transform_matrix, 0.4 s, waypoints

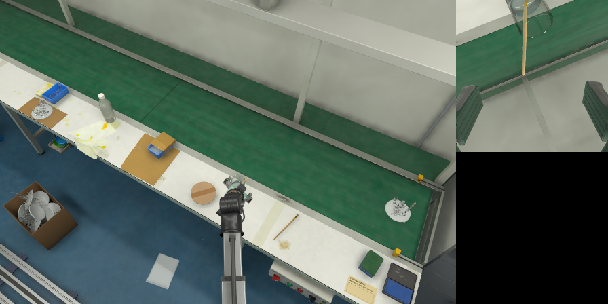R 805 445 210, 71 24 -67, 2 94 35, 96. Base. Camera 162 116 1454, 50 30 -81, 53 -85 1
matrix: -0.708 0.016 0.706 0.805 0.258 0.936 0.238 0.445 -0.657 0.351 -0.667 0.210; gripper: 0.096
base: 0.000 0.000 0.000

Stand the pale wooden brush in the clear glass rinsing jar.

done
